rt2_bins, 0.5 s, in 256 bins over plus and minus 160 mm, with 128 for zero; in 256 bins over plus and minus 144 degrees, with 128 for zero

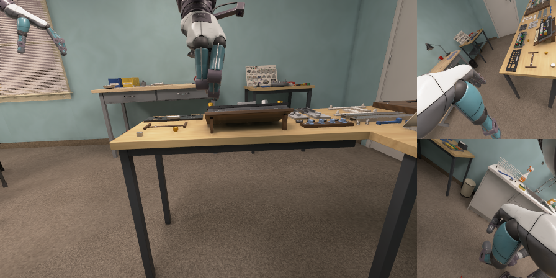R 662 -301 927, 0 0 -100, -70 -71 0, 12, tips 24 35 133, 26 81 135, 8 55 93. L 521 573 1119, 0 0 -100, -100 0 0, 119, tips 22 14 152, 30 -130 154, 6 -130 154. Base. Camera 390 -566 969, 66 68 -31, 71 -71 -5

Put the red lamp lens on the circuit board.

0 128 128 128 128 128 128 229 128 128 128 128 128 128 128 128 128 128 128 128 128 128 128 0 128 128 128 128 128 128 128 128 128 124 111 129
